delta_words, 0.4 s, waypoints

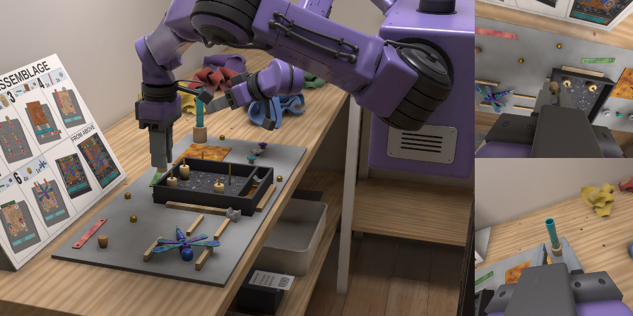R -47 489 1603, -75 46 46, 52 0 85, 32. L -141 495 1266, 0 100 0, 29 0 96, 19. Base. Camera 597, 0 36 93, 100 -1 0

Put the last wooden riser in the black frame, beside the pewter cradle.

R right 0 L right 132 down 5 away 69 tipaway 0 close 5 B500500500
